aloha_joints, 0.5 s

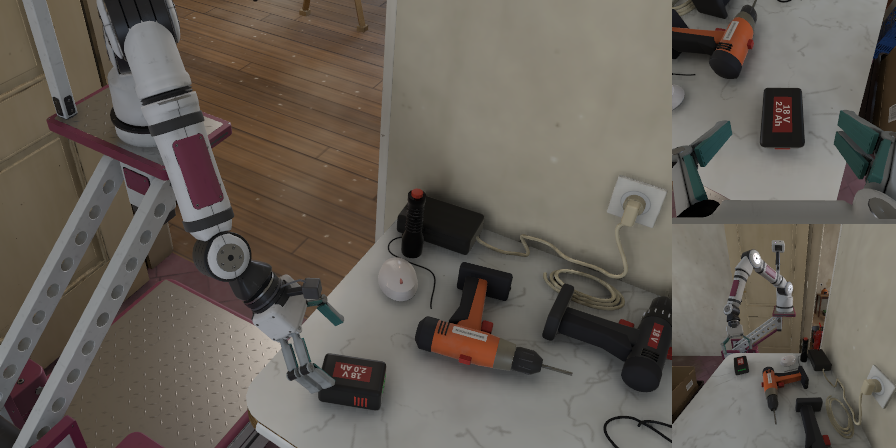R joints 130 56 8 93 76 29 53, -9 -613 92, 25 -61 -75, -93 -37 0, 120. Torso joints 446. Camera -591 -995 960, 64 41 -65, 54 -84 0
[2.266, 0.974, 0.137, 1.625, 1.330, 0.501, 0.924, 1.00, 0.446]

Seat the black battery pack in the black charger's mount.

[2.251, 1.040, 0.154, 1.581, 1.363, 0.472, 0.889, 0.82, 0.446]
